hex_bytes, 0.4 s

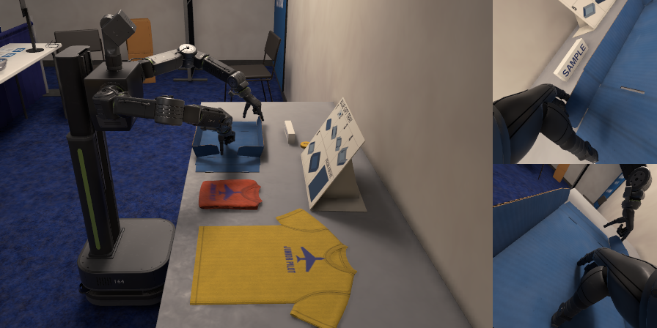R -92 798 1678, 1 100 0, 15 0 99, 62, tips 13 -11 103, 13 90 103, 5 37 63, -8 34 56, -18 33 50. L 39 770 1970, 0 100 0, -91 0 41, 61, tips 13 10 103, 13 -89 104, 5 -37 63, -8 -33 56, -18 -32 50. Base. Camera 808, 0 46 89, 100 -1 0

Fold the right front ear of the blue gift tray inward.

8008008008008008006B880A80F80E80A7E98088008008008008008008008008008B092978080180F8713E9800800800800800800800800800800800800800800800800800800
